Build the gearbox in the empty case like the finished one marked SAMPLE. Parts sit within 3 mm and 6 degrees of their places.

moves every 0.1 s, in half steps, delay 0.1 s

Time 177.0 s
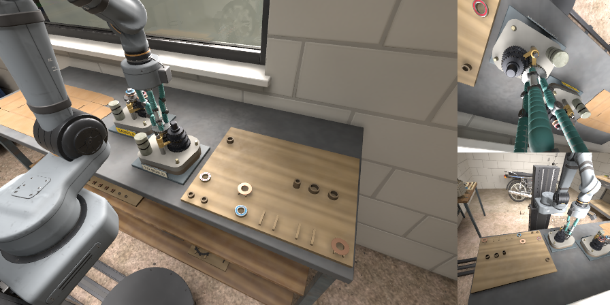C545 R441604398500600500434500425031e417501353

hold
hold
hold
R500474500
R501448498500500500530
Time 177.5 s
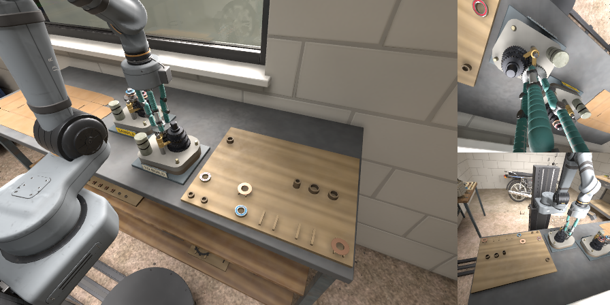C545 R441605398500600500434500425037e417501353

R510438492
R524444484499498502500
R549466468499494502500
R571492451499492502500e532500473
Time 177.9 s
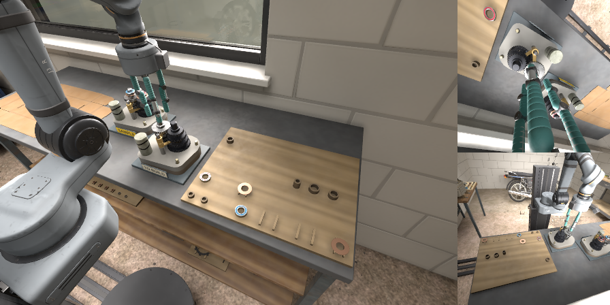C545 R443593396500600500434500425051e415501347

R582506439500492500500
R588510433500492500500
R587518435500492500500
R585530438498492499500
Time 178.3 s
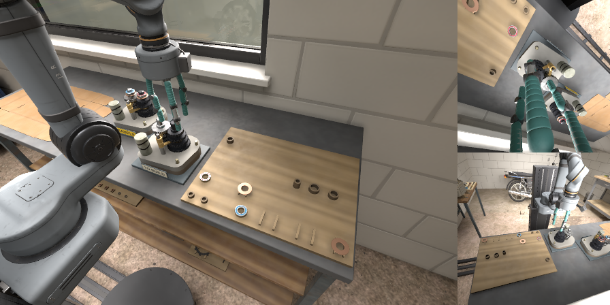C545 R460593384500600501439500421067e423501342

R581540441498492499500
R577548443500492500500
R575550444500490500500
R576552442499490497500
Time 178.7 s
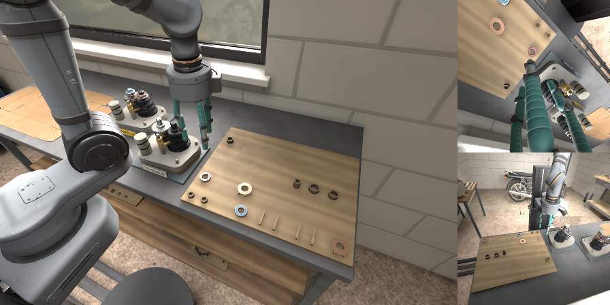C545 R478601371499600500444500417067e435501341

R577552443499492497500
R576552445501492498500
R575550447501492498500
R569548450501492498500
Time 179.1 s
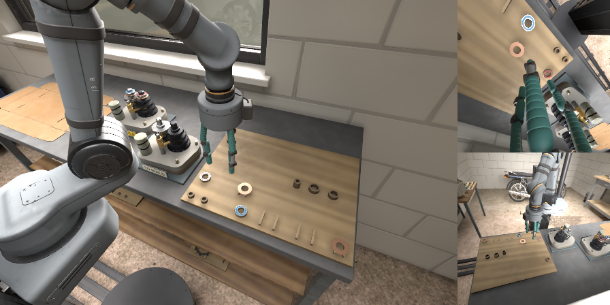C545 R495612359499600500450499413067e452504340

R552540463
R532532477499498497500
R515522490499498497500
R505514499
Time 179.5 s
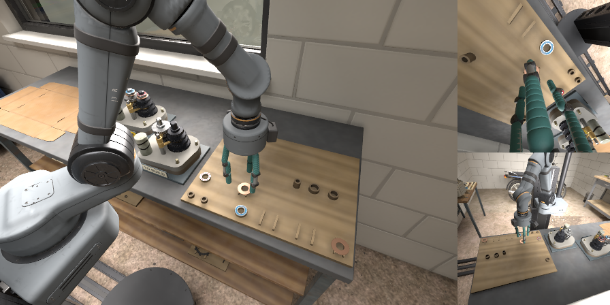C545 R506622350499600500454499411067e466508338

R500508500
R500504500
R499502502
hold
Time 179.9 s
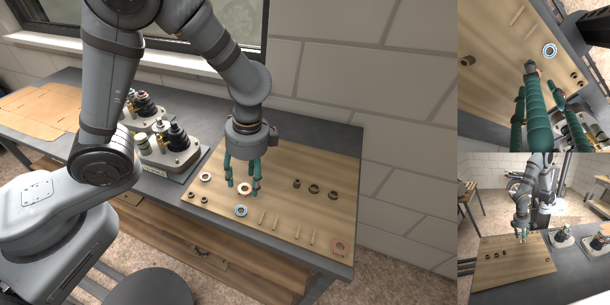C545 R507624350500600500454500411067e468508338

hold
hold
R499512502500500500488
R498524503
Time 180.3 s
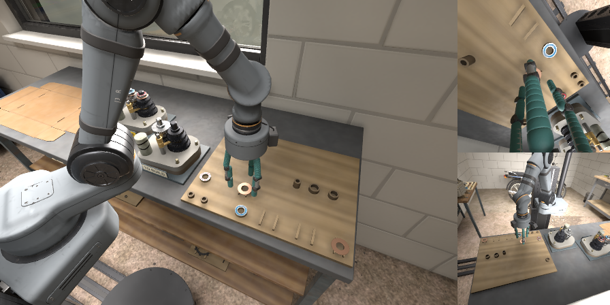C545 R507624350500600500454500411067e468509338

R499526502
R500520500
R500512500
R500508500
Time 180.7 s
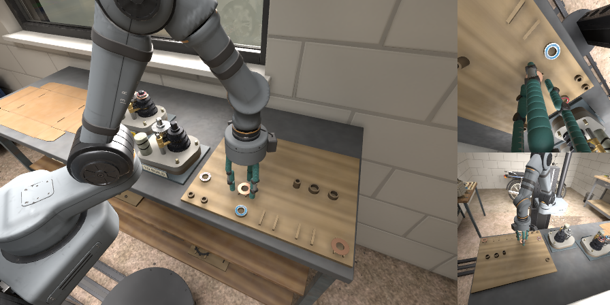C545 R507629350500600500454500411055e471510340

hold
hold
hold
R500500500500500500478
hold
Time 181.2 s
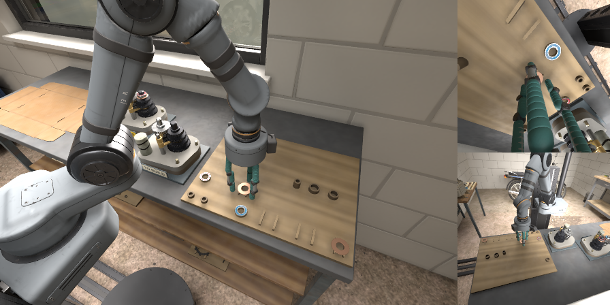C545 R507630350500600500454500411055e471511340

hold
hold
hold
hold
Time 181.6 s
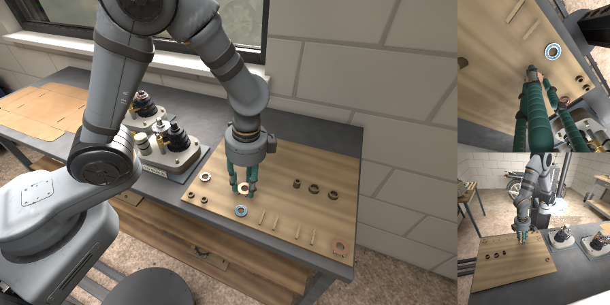C545 R507630351500600500454500411041e471511340

hold
hold
hold
hold
R496474502
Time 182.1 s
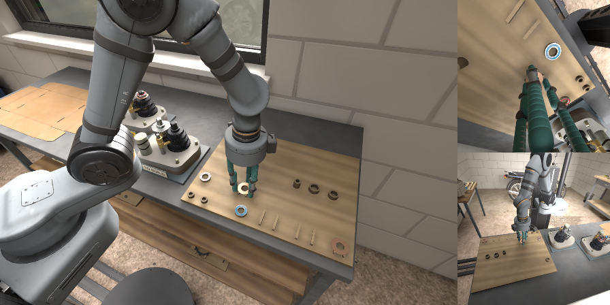C545 R507630351500600500454500411041e471511340

R488450509
R466440526500494500500
R445440542500490500500
R431444555499488502500
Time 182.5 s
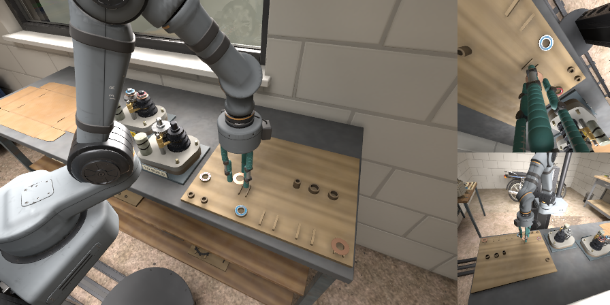C545 R502620354500600500457501410041e463507339

R426448559499488502500
R425448560499488502500
R423448559499486502500
R422448561499486502500
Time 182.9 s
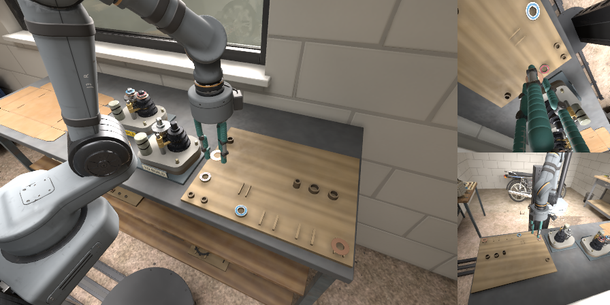C545 R486608367501600500465500406041e445502342

R425450560501488503500
R425450560501488503500
R424452562499488502500
R422464561499488502500
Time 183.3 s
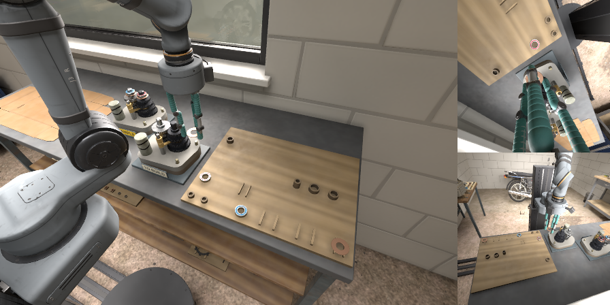C545 R469597379500600500474500403041e431501342

R426480559500488500500
R443496545502490501500
R464508530501494503500
R485514514
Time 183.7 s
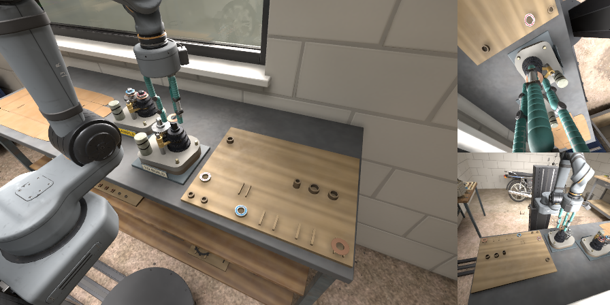C545 R454593390501600500482500402041e423501344

R495512504
R498508499
R500504500
hold
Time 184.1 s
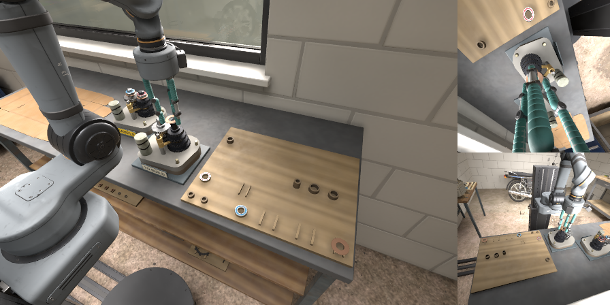C545 R453595391500600500482500402041e423501346

hold
R500500500
hold
hold
R500508500
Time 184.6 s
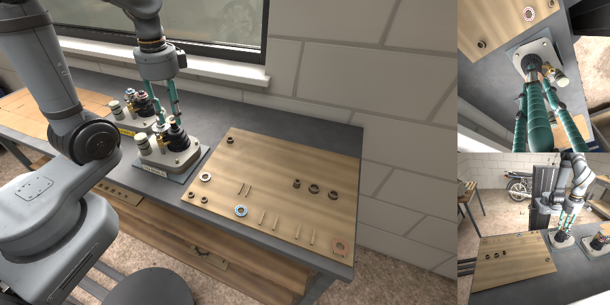C545 R453596392500600500482500402041e423501346

R501516498501500498500
R501520498
R500518500
R500518500
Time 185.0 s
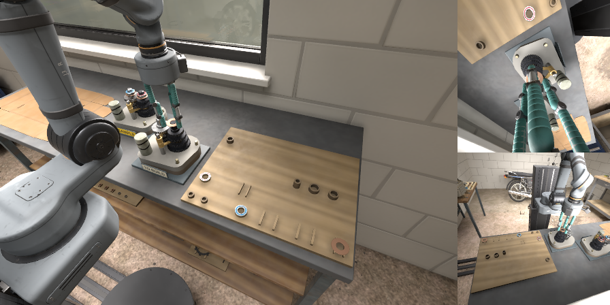C545 R453599391500600500482500402041e423501347

R500520500
R500520500
R500516500
hold
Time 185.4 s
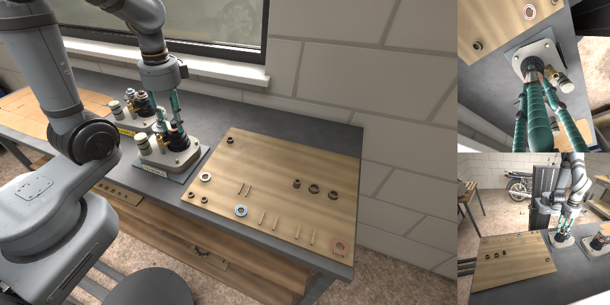C545 R453603391500600500482500402041e424501349

R500502500
hold
hold
R500502500500500500510
hold
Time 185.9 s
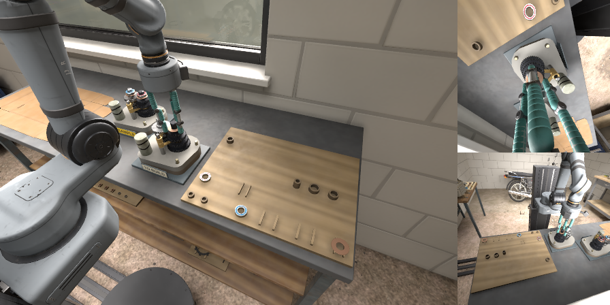C545 R453604392500600500482500402041e425501349

hold
hold
hold
hold
R500472500e502498485
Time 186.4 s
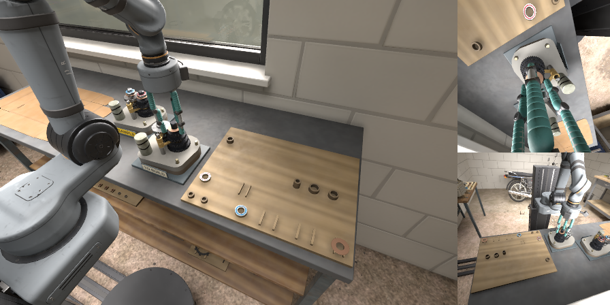C545 R453604391500600500482500402051e425501349

R501448498500500500513
R512442491
R526450480
R550476462499504502500
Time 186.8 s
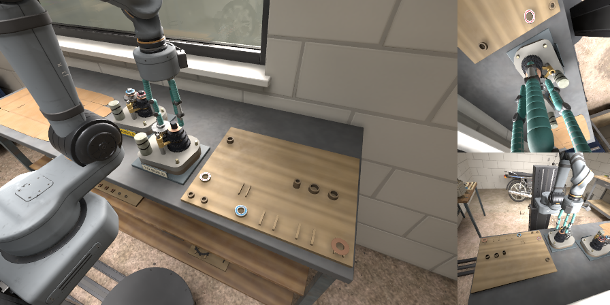C545 R455594390501600501482501402061e424501344

R570502444499506502500
R582516432499506502500
R584522431500506500500
R583524433498506499500
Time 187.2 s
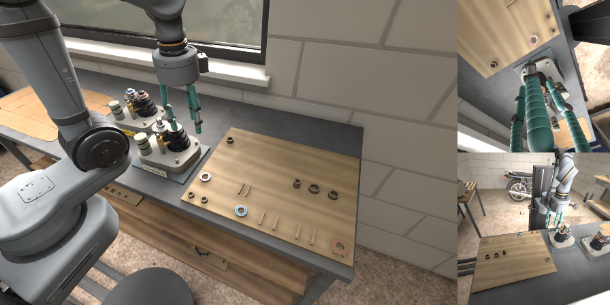C545 R470594378500600500479500402064e429501340

R583524433498506499500
R584524431501506498500
R584524431501506498500
R584524431499506497500
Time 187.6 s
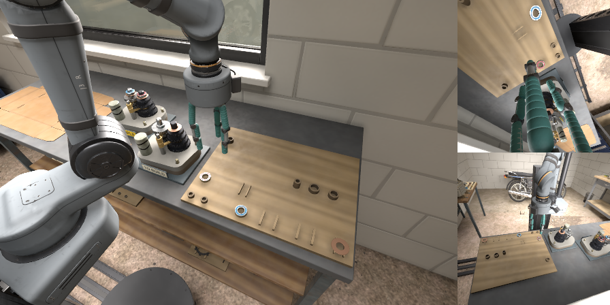C545 R489599363499600500474500403064e441501338

R583524433498506499500
R583524433498506499500
R583524433501506498500
R583524433501504498500
